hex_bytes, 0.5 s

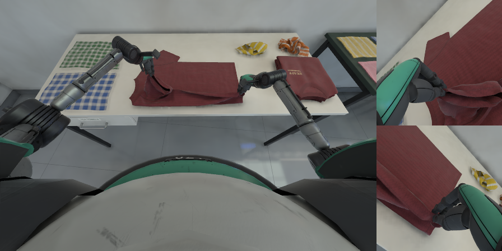R 288 543 466, 0 100 0, -17 0 99, 0, tips 14 41 125, 22 52 126, 4 53 126, -13 47 122, -28 49 109. L -193 474 530, 0 100 -1, -11 -1 -99, 0, tips 13 -43 125, 22 -51 126, 1 -51 126, -12 -47 122, -27 -49 109. Base. Head 0 63. Camera 1405, 0 90 43, 100 0 0

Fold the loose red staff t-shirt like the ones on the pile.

7DA8DF92C800800800FFF8008008008008008008008008008008008008008008007AF586ABE8007F0730FFF800800800800800800800800800800800800800800800800800800800800
